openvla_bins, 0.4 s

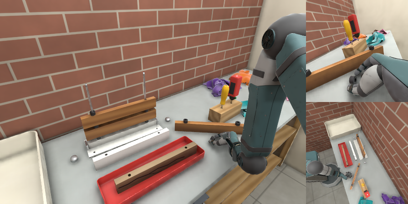R 278 165 750, -52 18 84, 75 -37 55, 19, tips 15 23 124, 15 70 126, 6 43 75. Base. Camera 527, -3 -88 -48

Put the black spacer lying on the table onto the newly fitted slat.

128 128 128 128 128 128 11 128 133 128 128 121 128 128 128 128 128 128 128
